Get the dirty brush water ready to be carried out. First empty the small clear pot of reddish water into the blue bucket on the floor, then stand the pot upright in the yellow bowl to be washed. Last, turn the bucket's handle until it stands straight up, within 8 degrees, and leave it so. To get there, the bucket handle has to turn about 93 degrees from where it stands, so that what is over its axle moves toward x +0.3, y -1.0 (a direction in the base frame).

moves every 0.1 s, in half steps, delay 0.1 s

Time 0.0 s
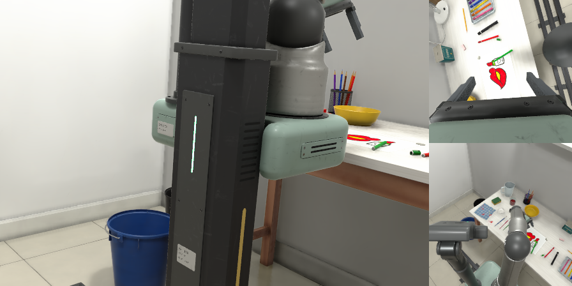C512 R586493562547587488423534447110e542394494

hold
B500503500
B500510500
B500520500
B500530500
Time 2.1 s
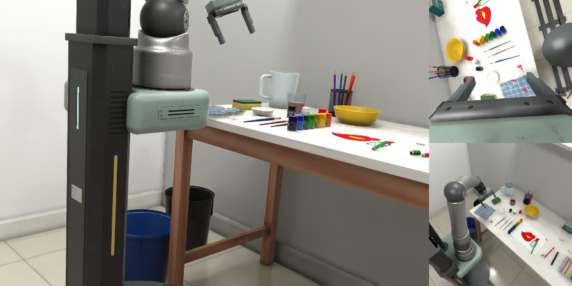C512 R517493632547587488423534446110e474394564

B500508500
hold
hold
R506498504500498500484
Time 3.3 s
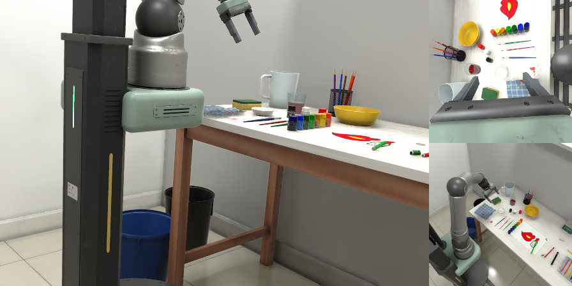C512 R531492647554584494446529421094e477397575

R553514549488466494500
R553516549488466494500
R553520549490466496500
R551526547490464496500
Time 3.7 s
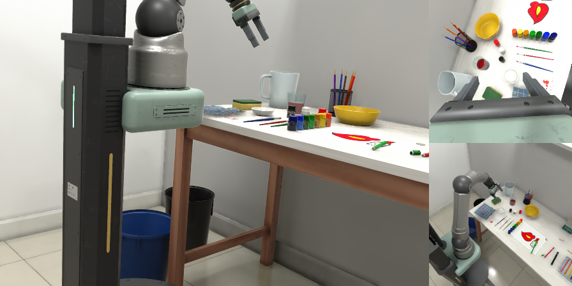C512 R543496658557582501469523408094e482402584

R549530545490464494500
R547532547490466494500
R547536545488466494500
R547540541488466494500
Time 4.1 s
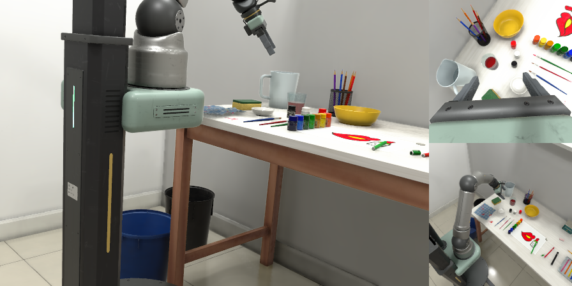C512 R554503668559580509496514401094e489408592

R545542539490466496500
R545546537490466496500
R543550535490466496500
R539550533492470496500
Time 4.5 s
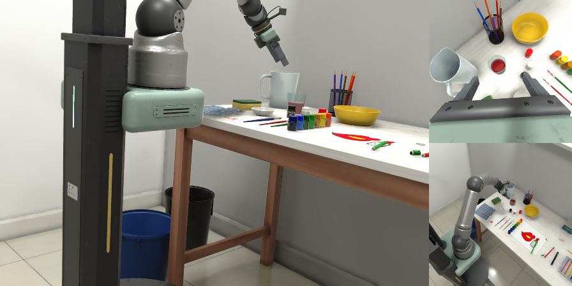C512 R564514676558580518522506403094e497415599

R537548527494476496500
R528544521494482496500
R524538516496486498500
R516528510
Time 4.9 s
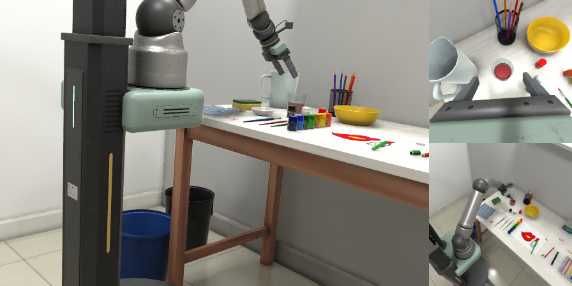C512 R570523681556580522536500407094e503423604

R512518506500496498500
hold
R500502502500500500500
R500500500
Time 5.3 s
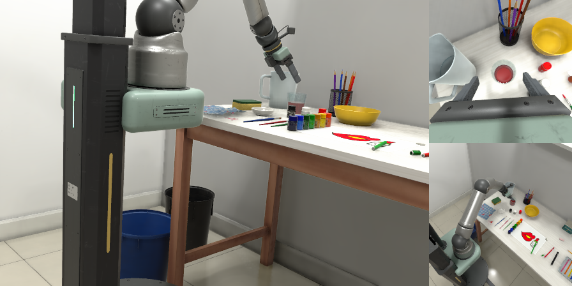C512 R572526682557579523538500407094e504425605

hold
hold
R502508500
R508520498
R514538498
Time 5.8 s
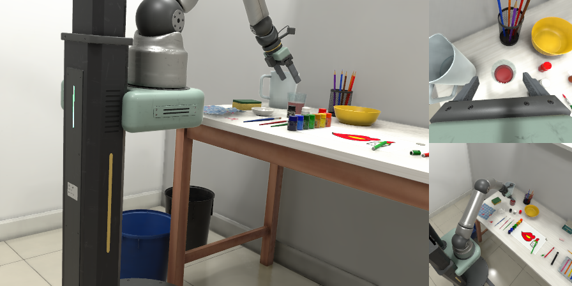C512 R572527682556579523538500407094e505426606

R520550500500500500497
R524554504
R526552506500500500497
R526546508
